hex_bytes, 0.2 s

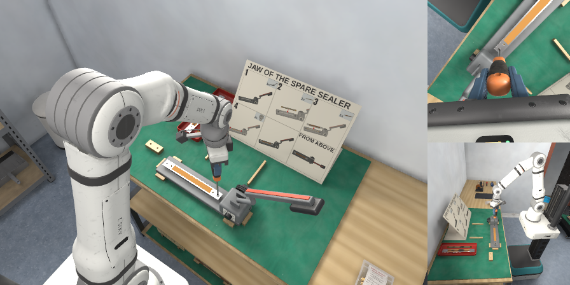R -17 762 520, -1 100 -2, -20 2 98, 31. Base. Camera 978, -2 78 62, 100 3 0

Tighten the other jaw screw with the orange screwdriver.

8018038007DB80AD41CD1800800800
